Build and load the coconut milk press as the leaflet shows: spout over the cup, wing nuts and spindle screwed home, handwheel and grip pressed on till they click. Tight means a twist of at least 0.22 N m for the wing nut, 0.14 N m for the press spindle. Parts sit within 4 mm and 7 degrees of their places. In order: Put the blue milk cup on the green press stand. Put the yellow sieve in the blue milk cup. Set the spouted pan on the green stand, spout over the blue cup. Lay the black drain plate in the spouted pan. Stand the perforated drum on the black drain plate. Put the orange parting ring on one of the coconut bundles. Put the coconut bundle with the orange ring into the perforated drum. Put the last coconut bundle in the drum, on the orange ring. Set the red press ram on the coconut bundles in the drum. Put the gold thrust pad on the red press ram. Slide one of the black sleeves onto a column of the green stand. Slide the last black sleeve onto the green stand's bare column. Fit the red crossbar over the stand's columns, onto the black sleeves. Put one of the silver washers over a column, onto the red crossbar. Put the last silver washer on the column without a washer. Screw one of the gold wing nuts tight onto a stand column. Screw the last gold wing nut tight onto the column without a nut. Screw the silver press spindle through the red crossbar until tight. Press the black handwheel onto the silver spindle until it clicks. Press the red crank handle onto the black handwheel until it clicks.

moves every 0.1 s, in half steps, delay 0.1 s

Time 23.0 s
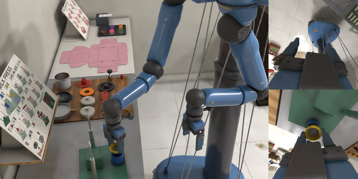C534 R468755508500600500430500571056e514693573 L552741500500600500462500592094e624696530

hold
hold
R500508500
R500516500
R500516500
R500514500
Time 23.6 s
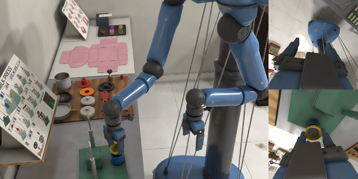C534 R468757508500600500430500571056e514693573 L552741500500600500462500592094e624696530

R500514500
R500512500
R500512500
R500510500
R500506500
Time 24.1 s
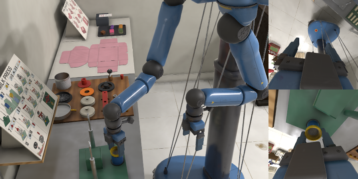C534 R468761508500600500430500571056e513693572 L552741500500600500462500592094e624696530

R500504500
hold
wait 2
R500500500500500500516
hold
hold
